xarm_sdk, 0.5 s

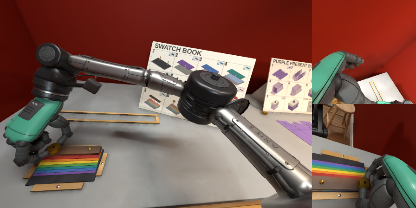R 472 133 24, 1 -2 -100, -77 64 -2, 9, tips 17 29 106, 18 63 107, 7 43 68, -9 40 61, -21 40 55. L 239 328 386, 80 -49 -36, -48 -87 10, 96, tips 15 12 123, 21 -106 124, 4 -106 125, -13 -107 122, -28 -104 102. Base. Head -20 14. Camera 259 -32 305, 75 -33 -57, -32 -94 13
right.set_servo_cartesian([472.4, 132.5, 24.3, -179.1, -0.5, -129.4])
right.set_gripper_position(80)
right.move_thumb(16.7, 29.3, 106.1)
right.move_index(17.7, 63.4, 107.5)
right.move_middle(6.5, 43.4, 67.7)
right.move_ring(-9.5, 40.4, 60.5)
right.move_little(-21.1, 39.9, 54.7)
left.set_servo_cartesian([238.6, 328.2, 386.4, 164.1, -67.9, -14.3])
left.set_gripper_position(850)
left.move_thumb(15.1, 12.0, 123.1)
left.move_index(21.1, -105.7, 124.2)
left.move_middle(4.0, -106.2, 125.3)
left.move_ring(-12.6, -106.9, 121.5)
left.move_little(-28.1, -104.4, 102.2)
base.move(0.0, 0.0, 0.0)
head.move(-20.1, 14.3)

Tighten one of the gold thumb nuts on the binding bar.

right.set_servo_cartesian([475.0, 129.2, 23.7, -179.5, 0.1, -189.1])
right.set_gripper_position(0)
right.move_thumb(17.9, 33.4, 104.1)
right.move_index(19.1, 56.7, 105.4)
right.move_middle(6.6, 44.6, 64.0)
right.move_ring(-9.9, 42.2, 56.7)
right.move_little(-21.3, 41.3, 51.8)
left.set_servo_cartesian([238.2, 328.8, 386.1, 164.0, -67.9, -14.2])
base.move(-0.1, 0.1, 0.0)
head.move(-19.9, 14.3)
